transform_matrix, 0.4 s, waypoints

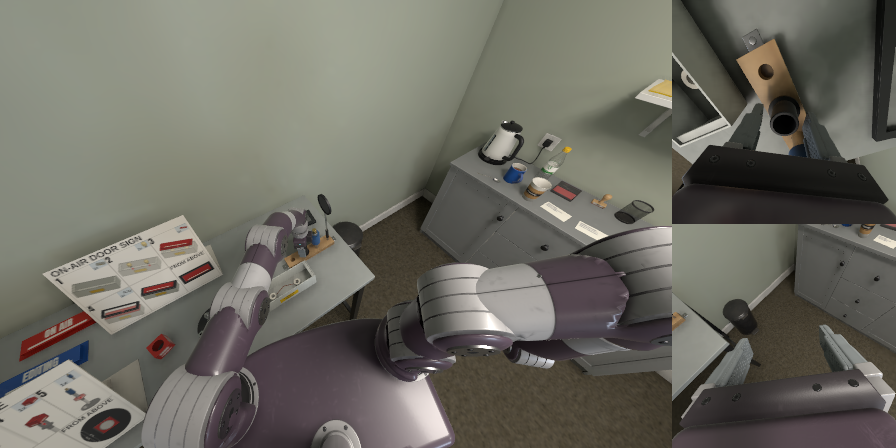R 144 -463 312, 67 -38 -65, -41 -91 10, 94. L 562 -21 62, 0 1 -100, 96 -27 0, 56. Base. Camera 14 -22 919, 59 -16 -79, -27 -96 0
right matrix: 0.622 -0.413 0.665 0.144 -0.198 -0.905 -0.376 -0.463 0.757 0.102 -0.645 0.312; gripper: 0.094
left matrix: 0.267 0.964 0.005 0.562 0.964 -0.267 0.010 -0.021 0.011 0.002 -1.000 0.062; gripper: 0.056
base: 0.000 0.000 0.000

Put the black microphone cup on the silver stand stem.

right matrix: 0.622 -0.413 0.666 0.144 -0.198 -0.905 -0.377 -0.463 0.758 0.103 -0.644 0.311
left matrix: 0.269 0.963 0.011 0.562 0.963 -0.269 0.002 -0.021 0.005 0.011 -1.000 0.060
base: 0.000 0.000 0.001
